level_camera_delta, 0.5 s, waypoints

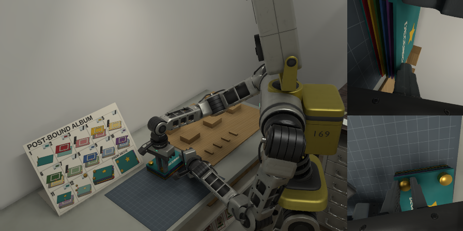R -120 923 1127, 0 100 0, -79 0 62, 20. L -39 926 1206, -37 28 88, -11 -96 26, 0. Base. Camera 973, -4 51 86, 100 8 0

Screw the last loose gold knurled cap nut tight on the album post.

R500500500500500500515 L500503499499500500500 B500500500
